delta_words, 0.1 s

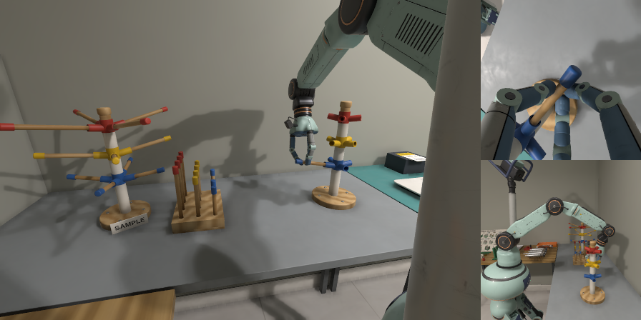R 218 246 695, 2 92 -40, -23 39 89, 10, tips 0 -15 148, 9 8 147, -8 7 147. Base. Camera 401, -1 33 95, 100 2 0

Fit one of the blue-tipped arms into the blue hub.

R right 13 down 3 away 3 tipaway 0 close 10t500508497i500496499m501494498 B500500500
